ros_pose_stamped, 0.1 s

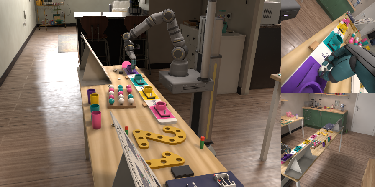R 392 -23 53, 2 2 -100, 2 100 2, 12, tips 12 26 104, 18 51 105, 4 51 105. Base. Camera 850 1777 589, -26 -89 -36, -96 27 2
pose: {position: {x: 0.3916, y: -0.0232, z: 0.0527}, orientation: {x: 0.010, y: 1.000, z: 0.010, w: 0.010}}
gripper: {position: 0.0124}
thumb: {thumb_x: 0.0125, thumb_y: 0.0261, thumb_z: 0.1044}
index: {index_x: 0.0181, index_y: 0.0509, index_z: 0.1049}
middle: {middle_x: 0.0036, middle_y: 0.0511, middle_z: 0.1054}
base: {forward: 0.0000, left: 0.0000, turn_left: 0.000}

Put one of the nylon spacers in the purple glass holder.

pose: {position: {x: 0.3913, y: -0.0229, z: 0.0435}, orientation: {x: 0.010, y: 1.000, z: 0.011, w: 0.009}}
gripper: {position: 0.0000}
thumb: {thumb_x: 0.0134, thumb_y: 0.0350, thumb_z: 0.1015}
index: {index_x: 0.0176, index_y: 0.0457, index_z: 0.1032}
middle: {middle_x: 0.0032, middle_y: 0.0474, middle_z: 0.1043}
base: {forward: 0.0000, left: 0.0002, turn_left: 0.000}
